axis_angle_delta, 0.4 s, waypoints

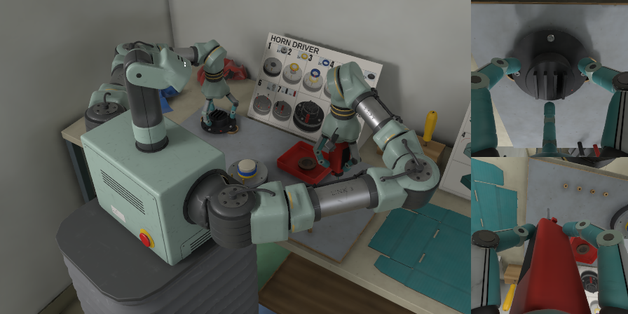R 449 -171 1053, -1 0 -100, 17 99 0, 41, tips 0 -28 144, 26 13 145, -25 13 145. L 563 418 854, 0 0 -100, 64 -77 0, 83, tips 0 50 147, 43 -25 147, -43 -25 146. Base. Camera -456 -784 1986, 51 57 -64, 71 -70 -5

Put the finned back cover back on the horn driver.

right position: 0.0 0.0 0.1; rotation: 0.96 -0.29 -0.01 0.1; gripper: 2.6; thumb: 0.0 2.4 -1.1; index: -3.3 -1.8 -2.1; middle: 3.4 -1.7 -2.0
left position: 0.0 0.0 -0.1; gripper: 5.8; thumb: 0.0 -1.4 0.0; index: -1.1 0.7 0.0; middle: 1.1 0.6 0.0
base: 0.0 0.0 0.0
